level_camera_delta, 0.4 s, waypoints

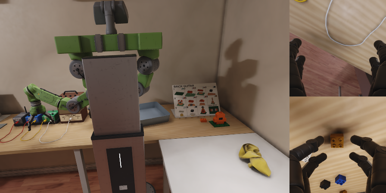R -434 612 1246, 2 100 9, -98 0 21, 46, tips 19 -31 147, 18 31 147, -18 31 147, -18 -30 146. L -752 538 1011, 0 100 0, 82 0 58, 126, tips 18 74 147, 18 -74 147, -18 -74 147, -18 74 147. Base. Camera 673, -1 33 94, 100 4 0

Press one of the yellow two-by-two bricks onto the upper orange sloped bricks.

R507523524500499500501t500499500i500500500m500499499r500500500 L500500500 B500500500
